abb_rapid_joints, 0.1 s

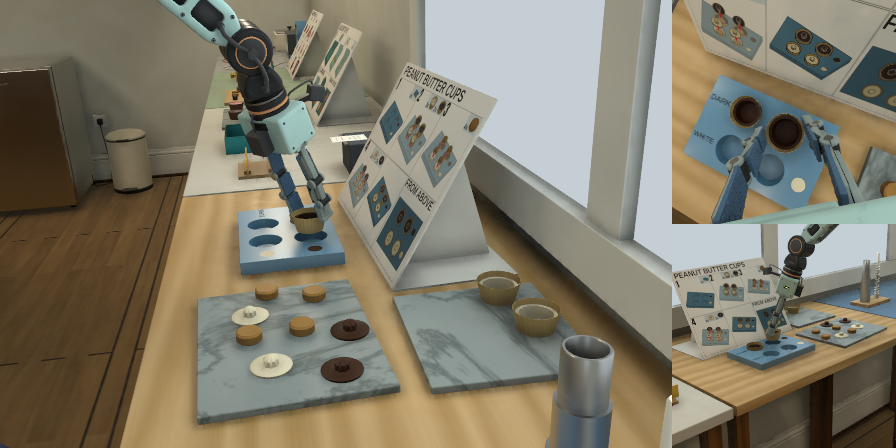R joints -21 30 -16 105 24 27 -29, 598 100 79, 33 10 -94, 31 -95 1, 55. Torso joints 320. Camera 149 -833 436, 44 82 -36, 87 -49 -5
MoveAbsJ [-21.0,30.2,-15.7,105.0,23.7,27.5,-28.9], vmax, fine, tool0;
g_MoveTo 55.5;
Set_torso [320.3];

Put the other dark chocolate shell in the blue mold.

MoveAbsJ [-20.1,31.4,-14.6,105.5,24.5,25.6,-29.8], vmax, fine, tool0;
g_MoveTo 52.9;
